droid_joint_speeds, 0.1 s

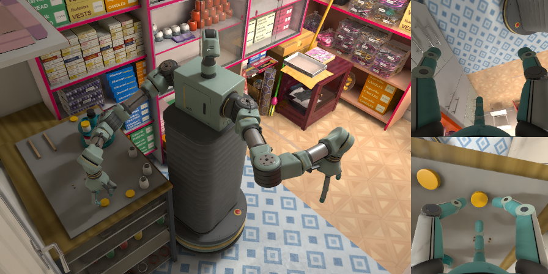R joints 67 14 -57 69 106 -131 122, 598 -108 71, 0 0 -100, 86 -51 0, 55, tips 0 -35 146, 31 18 146, -31 17 147. L joints 101 41 71 115 37 119 71, 49 608 244, 0 0 -100, 0 -100 0, 142, tips 0 82 147, 71 -41 147, -71 -41 147. Torso joints 359. Base. Camera 967 752 1270, -56 -44 -70, -64 76 3

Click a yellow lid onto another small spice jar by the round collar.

[-0.13, -0.04, 0.03, -0.10, -0.26, 0.20, -0.21, 0.62, 0.000, 0.000, 0.000, 0.000, 0.000, 0.000, 0.000, 0.000, 0.000, 0.00, 0.00, 0.00, 0.00, 0.00, 0.00, 0.00, 0.00, 0.000, 0.000, 0.000, 0.000, 0.000, 0.000, 0.000, 0.000, 0.000, 0.000, 0.000, 0.000, 0.00]
